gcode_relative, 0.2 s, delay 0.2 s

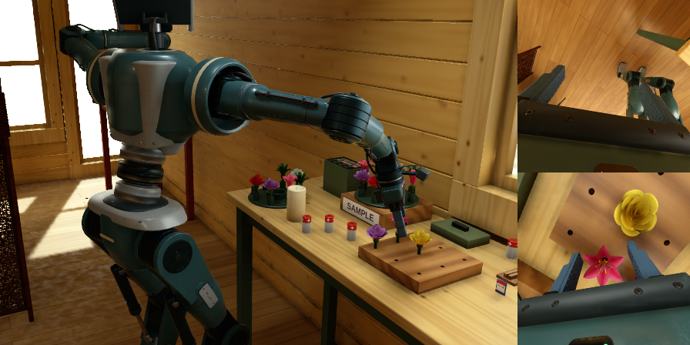R 372 -543 78, 13 -28 -95, -91 -42 0, 68. L 381 439 296, 0 0 -100, 0 -100 0, 110. Base. Camera -777 -1066 595, 71 63 -30, 67 -75 1

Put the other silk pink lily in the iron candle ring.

T1 G91 G1 X0.0 Y0.0 Z0.0 A0.0 B0.0 C0.0 S60.8
